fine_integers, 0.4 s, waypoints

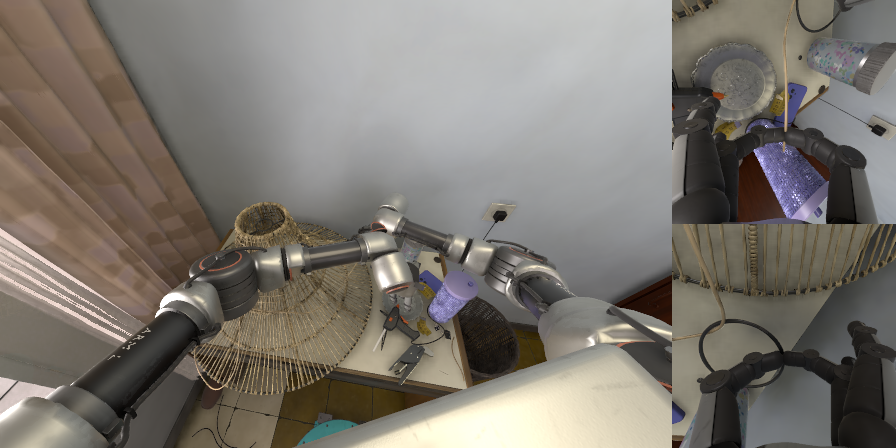R 651 -311 53, 20 6 -98, 94 25 21, 0, tips 0 -10 129, 23 78 145, 0 6 131, -23 78 145. L 424 -333 127, 26 -55 -80, 56 -59 59, 0, tips 0 8 129, 23 -78 145, 0 -4 131, -23 -78 145. Base. Head -14 45. Camera 129 -20 740, 69 -17 -71, -24 -97 0
65074,-31088,5260,18319,23798,2584,0,0,-977,12927,2303,7780,14520,0,557,13091,-2303,7779,14521,42445,-33292,12748,23433,8506,806,0,0,843,12913,2303,-7783,14531,0,-384,13079,-2303,-7808,14519,0,0,0,-2442,7844

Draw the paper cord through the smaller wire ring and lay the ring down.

64073,-31151,2741,18476,24040,1963,0,0,-371,12530,2303,7685,14514,0,-452,12389,-2303,7684,14515,43852,-34085,12004,23205,9293,801,58,0,184,12515,2303,-7837,14501,0,655,12400,-2303,-7771,14535,-3,3,-1,-2428,7837
